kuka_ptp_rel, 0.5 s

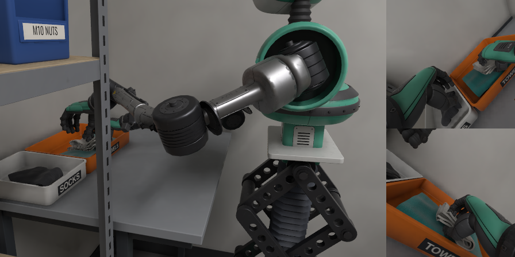R joints 37 4 -33 66 -23 -35 48, 697 -60 57, 52 2 -85, 85 4 52, 33, tips 15 23 124, 21 71 125, 4 71 125, -12 71 121, -28 73 109. L joints 64 37 -66 89 34 -47 41, 649 103 152, 30 -8 -95, -91 28 -31, 25, tips 15 -27 124, 21 -67 125, 4 -67 125, -13 -68 121, -28 -70 110. Torso joints 308. Base. Camera 103 946 470, 20 -94 -29, -97 -23 5

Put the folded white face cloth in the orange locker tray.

R: PTP_REL {A1 3.00, A2 -0.05, A3 -0.73, A4 -1.24, A5 7.91, A6 -4.78, A7 -5.33}
R: GRIP(56.5)
R: SET_thumb({thumb_x 0.1, thumb_y -12.2, thumb_z 0.0})
R: SET_index({index_x 0.0, index_y 12.7, index_z 0.1})
R: SET_middle({middle_x 0.0, middle_y 11.9, middle_z -0.5})
R: SET_ring({ring_x 0.0, ring_y 11.9, ring_z 0.0})
R: SET_little({little_x -0.1, little_y 12.5, little_z 0.1})
L: GRIP(25.6)
